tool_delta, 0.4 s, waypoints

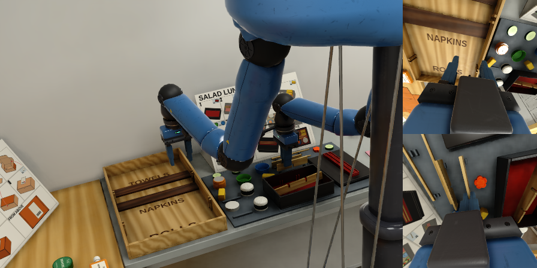R 197 863 1504, 0 100 0, 32 0 -95, 4. L -162 750 1404, 0 100 0, 95 0 31, 51. Base. Camera 1762, -5 43 90, 99 12 0

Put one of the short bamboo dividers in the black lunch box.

R482552458514498437496 L500500500500500500500 B500500500
